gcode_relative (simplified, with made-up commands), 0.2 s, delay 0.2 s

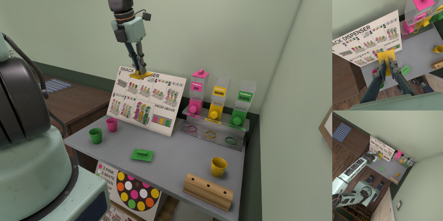R 513 110 336, 35 -4 -94, -14 -99 -1, 13. Base. Camera -32 -270 506, 80 37 -48, 45 -89 5

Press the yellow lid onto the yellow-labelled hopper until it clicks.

G91 G1 X25.4 Y-45.5 Z6.5 A-0.3 B0.0 C1.1 S0.0
